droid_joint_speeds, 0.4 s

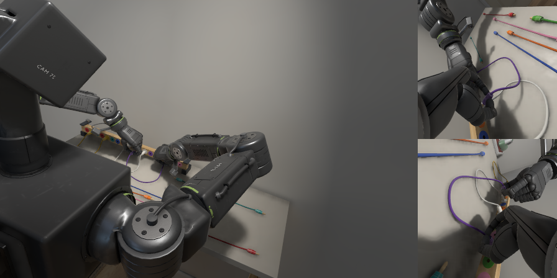R joints 97 20 -122 87 85 -14 -24, 581 32 28, 48 4 -87, 0 100 4, 0, tips 16 31 89, 16 42 90, 5 38 53, -8 36 47, -18 35 43. L joints 95 48 -111 94 119 -40 -63, 543 146 52, 23 0 -97, -3 100 0, 2, tips 14 -28 91, 16 -47 92, 6 -37 55, -9 -35 49, -18 -34 45. Torso joints 639. Base. Camera -172 -333 647, 84 23 -50, 35 -92 16

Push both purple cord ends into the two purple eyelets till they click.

[0.04, 0.15, 0.10, 0.28, -0.50, -0.13, 0.46, 0.87, -0.006, -0.062, 0.025, -0.012, 0.070, 0.026, 0.000, 0.001, 0.017, 0.001, -0.002, 0.012, 0.001, -0.003, 0.014, 0.04, -0.02, -0.04, 0.05, -0.06, 0.03, 0.08, 1.00, 0.000, 0.000, 0.000, 0.000, 0.000, 0.000, 0.000, 0.000, 0.000, 0.000, 0.000, 0.000, 0.000, 0.000, 0.000, 0.001, 0.001, 0.000, -0.001]
